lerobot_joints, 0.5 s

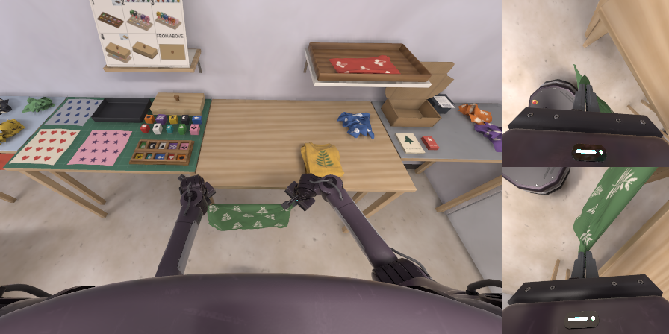R joints 12 19 -22 74 -49 -61 -65, 480 -188 861, 14 4 -99, 73 67 13, 3. L joints 1 -5 -3 80 19 -72 29, 478 196 862, 14 0 -99, 70 -70 10, 2. Torso joints 944. Base. Head 0 55. Camera 127 -1 1644, 57 0 -82, 0 -100 0
{"right_j1.pos": 12.0, "right_j2.pos": 19.5, "right_j3.pos": -21.5, "right_j4.pos": 74.2, "right_j5.pos": -49.1, "right_j6.pos": -60.6, "right_j7.pos": -65.1, "right_grip.pos": 3, "left_j1.pos": 1.4, "left_j2.pos": -5.4, "left_j3.pos": -2.7, "left_j4.pos": 79.6, "left_j5.pos": 18.9, "left_j6.pos": -72.2, "left_j7.pos": 29.3, "left_grip.pos": 2, "t1.pos": 943.9, "forward.pos": 0.0, "left.pos": 0.0, "turn_left.pos": 0.0, "pan.pos": 0.0, "tilt.pos": 55.0}

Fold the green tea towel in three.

{"right_j1.pos": 12.5, "right_j2.pos": 19.3, "right_j3.pos": -21.7, "right_j4.pos": 73.4, "right_j5.pos": -49.0, "right_j6.pos": -60.6, "right_j7.pos": -65.4, "right_grip.pos": 0, "left_j1.pos": 2.0, "left_j2.pos": -5.3, "left_j3.pos": -2.5, "left_j4.pos": 78.7, "left_j5.pos": 18.9, "left_j6.pos": -72.0, "left_j7.pos": 29.3, "left_grip.pos": 3, "t1.pos": 943.9, "forward.pos": 10.3, "left.pos": 0.0, "turn_left.pos": 0.0, "pan.pos": 0.0, "tilt.pos": 55.0}
